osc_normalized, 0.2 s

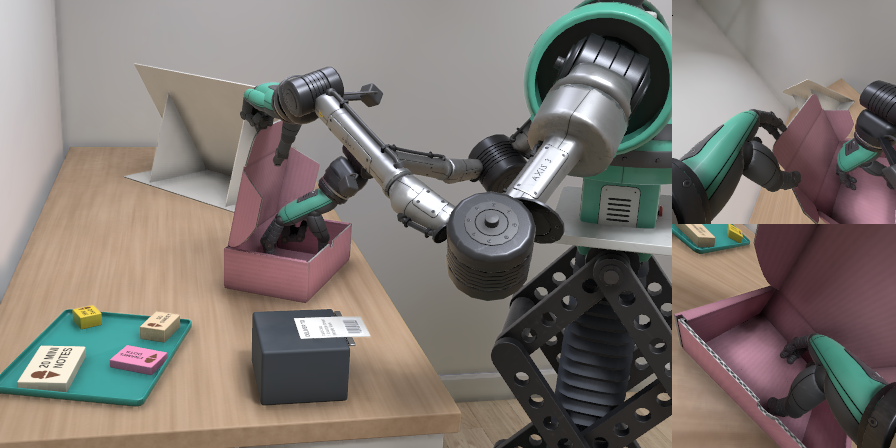R 482 65 877, 1 0 -100, 97 26 1, 64, tips 13 7 124, 23 87 125, 6 84 125, -9 41 64, -21 40 59. L 494 157 1111, 37 -38 -85, -58 62 -53, 64, tips 15 -10 124, 23 -92 124, 6 -84 125, -10 -40 66, -21 -40 60. Base. Camera -5 1339 1403, 30 -90 -31, -94 -33 5

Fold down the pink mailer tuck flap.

[0.000, 0.000, 0.000, 0.000, 0.000, 0.000, -0.31, 0.000, 0.000, 0.000, 0.000, 0.000, 0.000, 0.000, 0.000, 0.000, 0.000, 0.000, 0.000, 0.000, 0.000, 0.000, -0.140, -0.002, -0.059, 0.000, 0.000, 0.000, -0.11, 0.000, 0.000, 0.000, 0.002, 0.023, 0.000, -0.001, 0.006, 0.000, 0.000, 0.000, 0.000, 0.000, 0.000, 0.000, 0.000, 0.000, 0.000]
